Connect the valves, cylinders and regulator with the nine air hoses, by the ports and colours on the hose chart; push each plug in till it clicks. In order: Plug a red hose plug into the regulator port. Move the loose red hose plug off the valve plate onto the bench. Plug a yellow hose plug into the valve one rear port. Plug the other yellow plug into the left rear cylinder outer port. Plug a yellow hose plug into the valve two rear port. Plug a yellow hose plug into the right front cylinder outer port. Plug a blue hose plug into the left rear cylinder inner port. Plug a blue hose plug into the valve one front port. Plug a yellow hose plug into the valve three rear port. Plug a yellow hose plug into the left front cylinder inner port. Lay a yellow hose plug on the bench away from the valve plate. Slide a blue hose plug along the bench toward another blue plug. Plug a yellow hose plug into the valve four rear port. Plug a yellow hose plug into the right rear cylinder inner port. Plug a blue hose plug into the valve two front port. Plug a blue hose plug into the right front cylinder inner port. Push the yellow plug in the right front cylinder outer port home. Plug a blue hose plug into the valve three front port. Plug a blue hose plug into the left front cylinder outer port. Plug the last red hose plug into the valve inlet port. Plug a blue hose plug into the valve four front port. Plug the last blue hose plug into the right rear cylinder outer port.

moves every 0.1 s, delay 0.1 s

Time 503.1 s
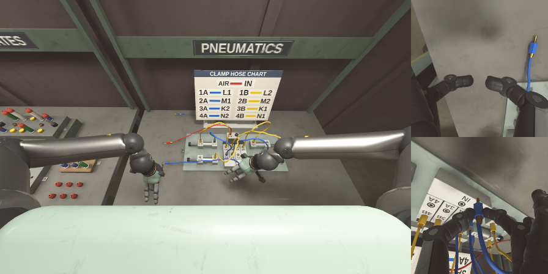C557 R547676316477595523426498432007t500485643i523581644m500511644r477577645e628567289 L443676297500600500512500599015t500517629i523399631m500484631r477398629e376579283 E500557

R510499541e492495511
R506503536e490500512
R500508527e488504513
R498508516
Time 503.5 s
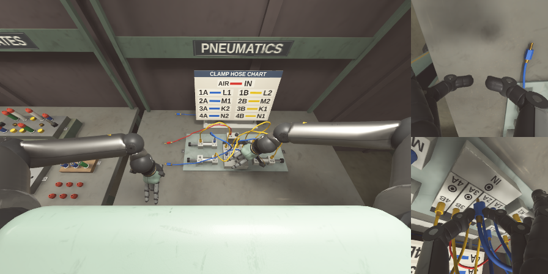C557 R551677334476595522427498432007t500485643i523581644m500511644r477577645e626566293 L443676297500600500512500599015t500517629i523399631m500484631r477398629e376579283 E500557

hold
R500500500
hold
hold
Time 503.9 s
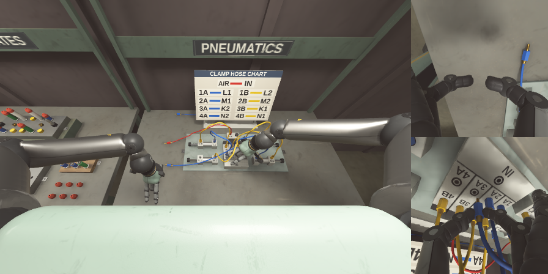C557 R550680338477595523426498432007t500485643i523581644m500511644r477577645e623567295 L443676297500600500512500599015t500517629i523399631m500484631r477398629e376579282 E500557

L500500499
hold
L500500499
L500500499
R501499499
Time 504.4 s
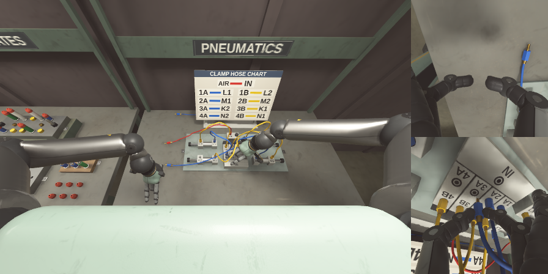C557 R550680338477595523426498432007t500485643i523581644m500511644r477577645e623567295 L443676297500600500512500599015t500517629i523399631m500484631r477398629e376579282 E500557

hold
hold
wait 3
R500500499
R503503499498500501500
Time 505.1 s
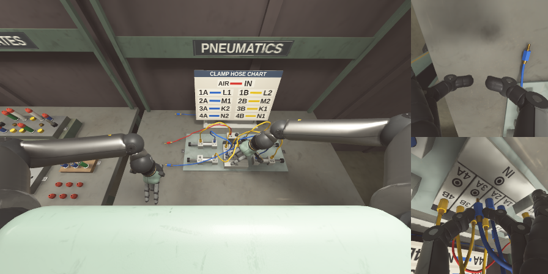C557 R550680338477595523426498432007t500485643i523581644m500511644r477577645e623567295 L443676297500600500512500599015t500517629i523399631m500484631r477398629e376579283 E500557

R506505499497500502500
R505505500
R501504499
R500504499
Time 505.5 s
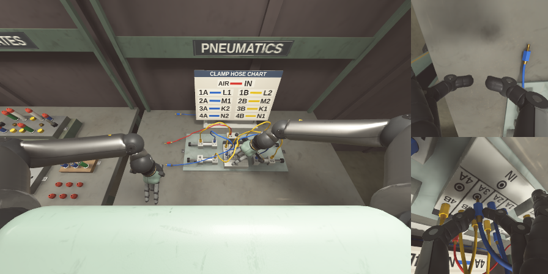C557 R552682338475595520427495432007t500485643i523581644m500511644r477577645e624568294 L443676297500600500512500599015t500517629i523399631m500484631r477398629e376579283 E500557

R500504499
R500504499
R500504499
hold
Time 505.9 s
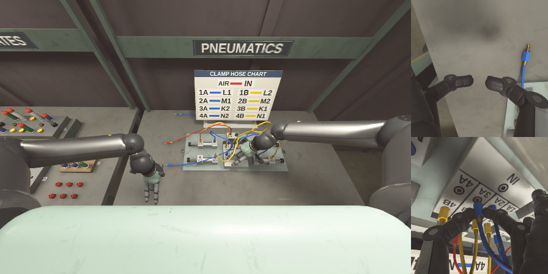C557 R552684338475595520426495432007t500485643i523581644m500511644r477577645e623569295 L443676297500600500512500599015t500517629i523399631m500484631r477398629e376579283 E500557

hold
hold
R500505498
R500508498
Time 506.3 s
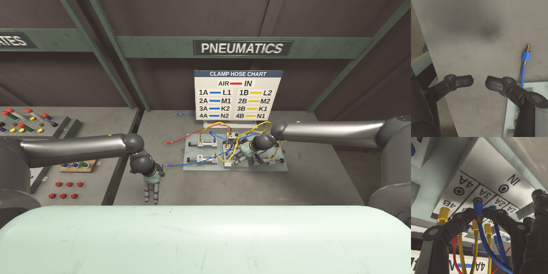C557 R552684338475595520426495432007t500486643i523581644m500511644r477577645e623569295 L443676297500600500512500599015t500517629i523399631m500484631r477398629e376579283 E500557

R501510498
R500509498
R501511497499500500500
R501513496
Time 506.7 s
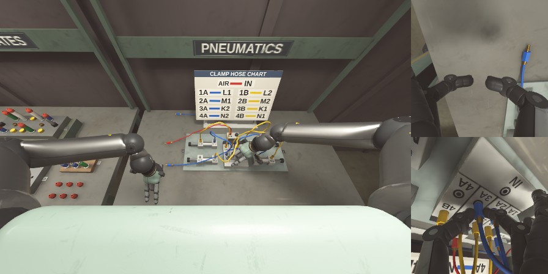C557 R552686339475595521426495432007t500486643i523581644m500511644r477577645e623570295 L443676298500600500512500599015t500517629i523399631m500484631r477398629e376579283 E500557

R501513496
hold
hold
R500506497t500522489i500499500m500468481
R500503498t500508497m500488495
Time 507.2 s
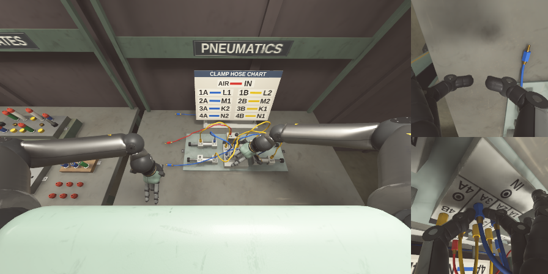C557 R552687339475594521426495432007t500486643i523581644m500511644r477577645e622571296 L443676298500600500512500599015t500517629i523399631m500484631r477398629e377579283 E500557

Rt500499500i500501500m500499500
R500502498i500501500m500499500
R500497497t500499500m500499500
R500491497m500500499
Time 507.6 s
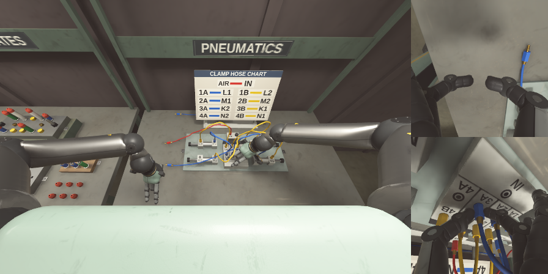C557 R552687338475595520426495432011t500484643i523582644m500513645r477577645e622571295 L443676297500600500512500599015t500517629i523399631m500484631r477398629e376579283 E500557

R502485496t500498500m500502500
R504482493t500494500i500507496m500507500r500508496e507488496
R505482485t500493501i500511493m500508502r500514492
R505485478i500512492r500514492
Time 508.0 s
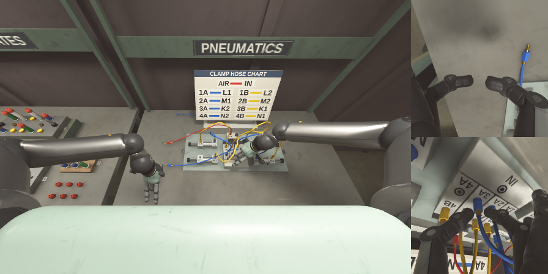C557 R553682336475595520426495432016t500481643i523582644m500515645r477579644e625568293 L443676297500600500512500599015t500517629i523399631m500484631r477398629e376579282 E500557

R504491470i500512492m500504501r500513492
R502497463i500511491r500510493
R499500459i500508493r500509494
R496500456r500507495e509502486
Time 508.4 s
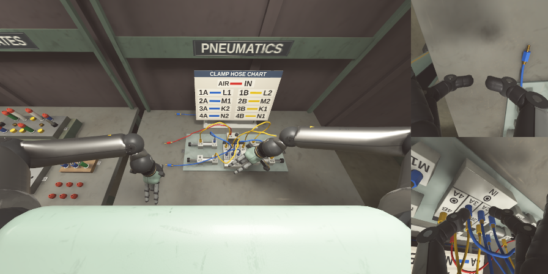C557 R555678325475595520426495433028t500476644i523597634m500522646r477595635e631566286 L443676297500600500512500599015t500517629i523399631m500484631r477398629e376579283 E500557

R493500455i500503498e507503488
R491500452m500501501e506505488
R490501451
R491500454r500501499
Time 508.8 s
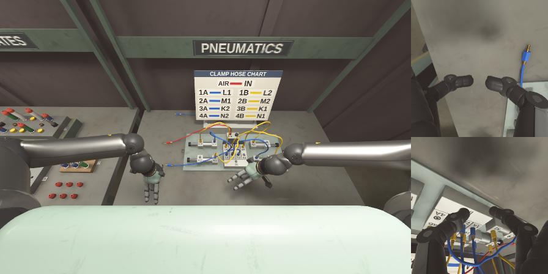C557 R552678305475595520426495433028t500476644i523603629m500522646r477601630e634567280 L443676297500600500512500599015t500517629i523399631m500484631r477398629e376579283 E500557

R494500471r500502498
hold
hold
hold
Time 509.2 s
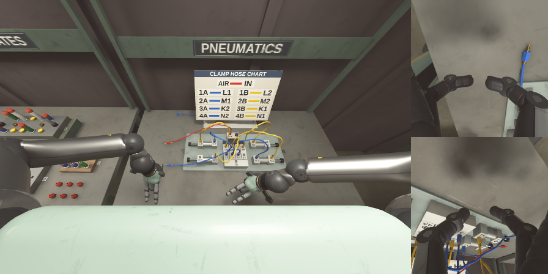C557 R550678293475595520426495433029t500476644i523602629m500523647r477601631e636570277 L443676298500600500512500599015t500517629i523399631m500484631r477398629e376579283 E500557

hold
R496495495495510506500 L501508516498500500500
R492490490490521513500 L502516533497499501500e516504518
R491489489487525515500 L504518541497498501500e520504522
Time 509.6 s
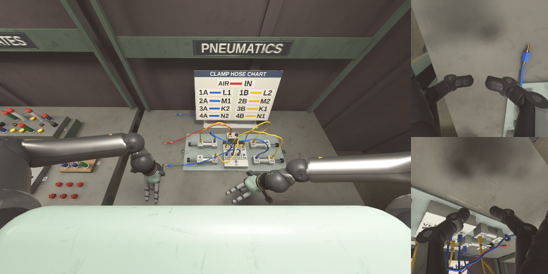C557 R549677292473594518423490437029t500476644i523602629m500523647r477601631e636570276 L443678300500600499512501599015t500517629i523399631m500484631r477397629e378580284 E500557

R491489490486525515500 L504518541497498500500
R491489490485524515500 L503518540497498500500
R490489489484523514500 L502516537498498500500
R490489489483522513500 L501509522499499500500
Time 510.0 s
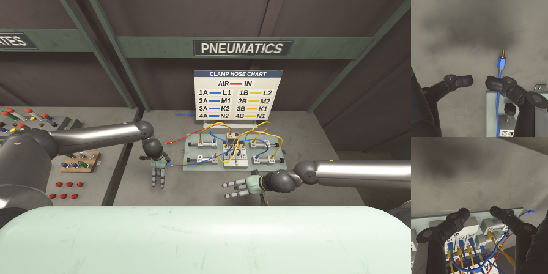C557 R545673288458590512411462475029t500476644i523602629m500523647r477601631e640568268 L444686318500600494509506599015t500517629i523399631m500484631r477397629e386582293 E500557

R490488489482523513500 L500503507
R490488489481522512500
R490489489480521512500
R490490490479521512500
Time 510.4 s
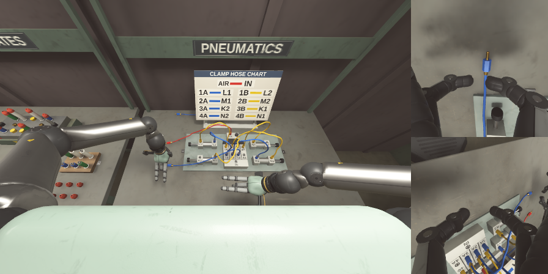C557 R540668283445583505418445518029t500476644i523602629m500523647r477601631e642566263 L445689324500600493508507599015t500517629i523399631m500484631r477397629e390583295 E500557

R490490490478521511500e501497498
R490489490477519510500
R490489490476518510500
R490490489475518509500
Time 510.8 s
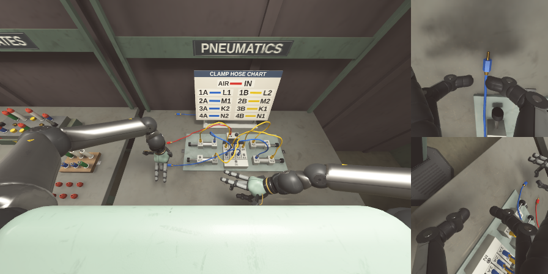C557 R536663280433574498440446559029t500476644i523602629m500523647r477601631e643565262 L445689324500600493508507599015t500517629i523399631m500484631r477397629e390583295 E500557

R490490489476517508500
R494493493486510505500
hold
hold
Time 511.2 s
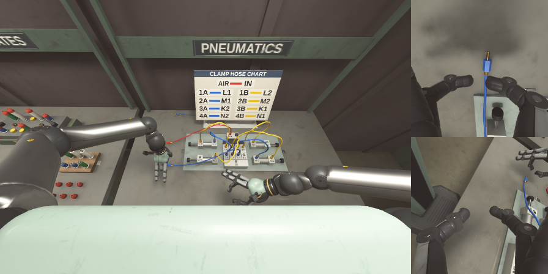C557 R532659276424565493461464585029t500476644i523602629m500523647r477601631e643565260 L445689324500600493508507599015t500517629i523399631m500484631r477397629e390583295 E500557

hold
L492517504500498500500
L486533508500497500500
L489530506500498500500
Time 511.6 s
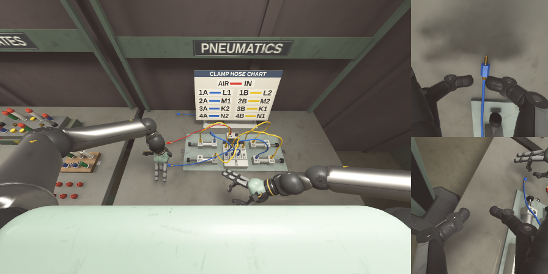C557 R532659276424565493461464585029t500476644i523602629m500523647r477601631e643565260 L442694326500600492506508600015t500517629i523399631m500484631r477397629e390585295 E500557

L495519503
L498513500501499500500
L499512498
L500507499
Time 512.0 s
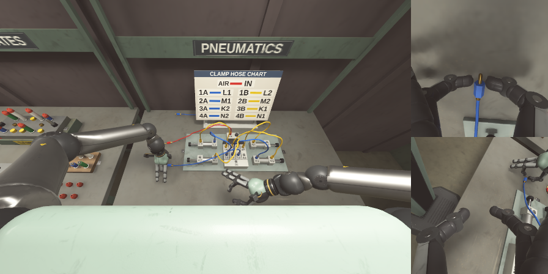C557 R532659276424565493461464585029t500476644i523602629m500523647r477601631e643565260 L440703327500600493505507600015t500517629i523399631m500484631r477397629e393589294 E500557

hold
L499500499
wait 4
L500499499
hold
hold
Rr500499500
Rr500492506
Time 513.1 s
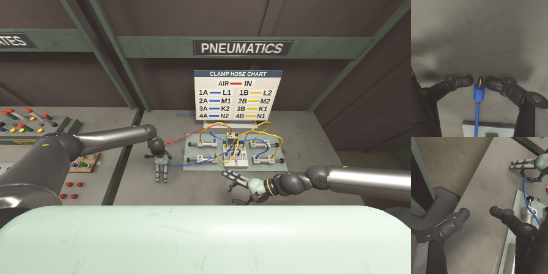C557 R532659276424565493461464585029t500476644i523602629m500523647r477601631e643565260 L440704327500600493505507600015t500517629i523399631m500484631r477397629e393590294 E500557

Rr500488509
Rr500493505
Rr500489507
hold
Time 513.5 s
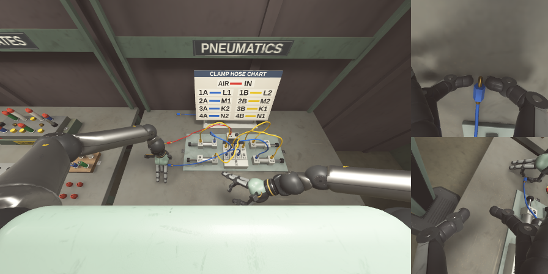C557 R532659276424565493461464585029t500476644i523602629m500523647r477587641e643565260 L440704327500600493505507600015t500517629i523399631m500484631r477397629e393590294 E500557

Rr500494503
Rr500496502
Rr500496502
Rr500494502
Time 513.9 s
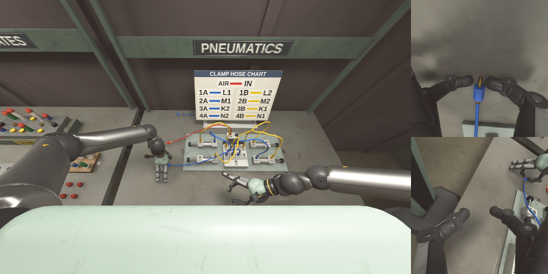C557 R532659276424565493461464585029t500476644i523602629m500523647r477578646e643565260 L440704327500600493505507600015t500517629i523399631m500484631r477397629e393590294 E500557

Rr500495502
Rr500496501
Rr500495501 Lt500499500i500498498m500502500
Rr500495501 Lt500495500m500505500
Rr500494501 Lm500505500
Rr500493501 Lm500505500
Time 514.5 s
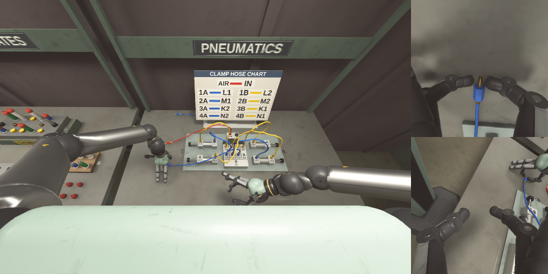C557 R532659276424565493461464585029t500476644i523602629m500523647r477569649e643565260 L440704327500600493505507600013t500516629i523400631m500486631r477397629e393590294 E500557

Rr500493501 Lt500496500m500505500
Rr500493501 Lm500505500
Rr500493500 Lt500496500m500505500
Rr500493500 Lt500498498i500498498m500506496r500501501
